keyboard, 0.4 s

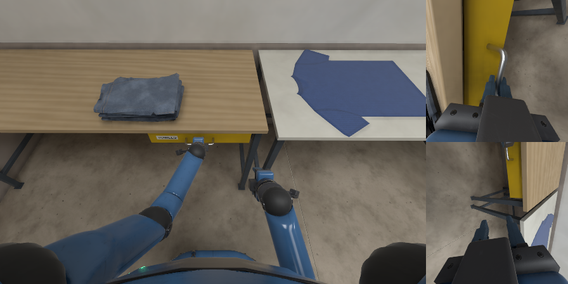R 163 669 316, -1 74 67, 0 -67 74, 41. L -67 830 574, 0 71 70, 0 70 -71, 12. Base. Head 0 55. Camera 1545, 0 82 58, 100 0 0

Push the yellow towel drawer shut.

L> d1 f1 s8 x12
